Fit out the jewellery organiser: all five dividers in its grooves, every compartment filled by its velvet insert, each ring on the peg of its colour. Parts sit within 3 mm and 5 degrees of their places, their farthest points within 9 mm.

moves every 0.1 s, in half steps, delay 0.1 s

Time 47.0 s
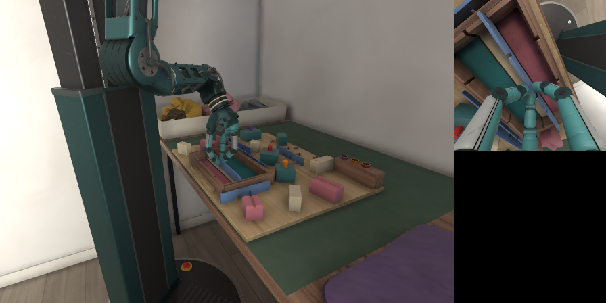C523 R495582426494600499417495555000t500494651i510506652m494503650e455509379

R498508499
R498512499
R500516500
R498518499
R498516499
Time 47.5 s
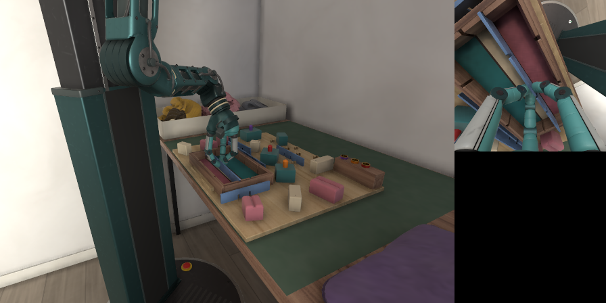C523 R495584426494600499417495555000t500494651i510506652m494503650e455509380

R500514500
R500510500
hold
R498504499
hold
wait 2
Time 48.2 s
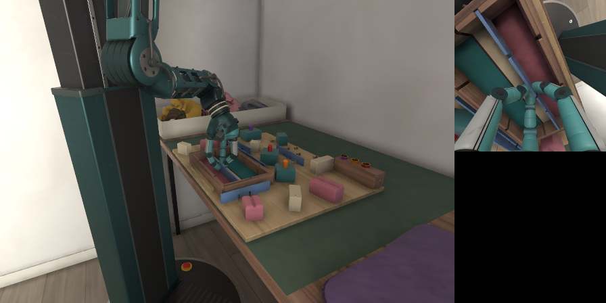C523 R495586426494600499417495555000t500494651i510506652m494503650e455509380

Rt500517489i474485481m522487483
Rt500506495i486492490m510494492
Rt500493500i500500498m496502500
Rt500489501i505503500m490506502
Rt500489502i506503501m490506503
Rt500491502i506503501m490506503
Rt500497501i503501501m496502501
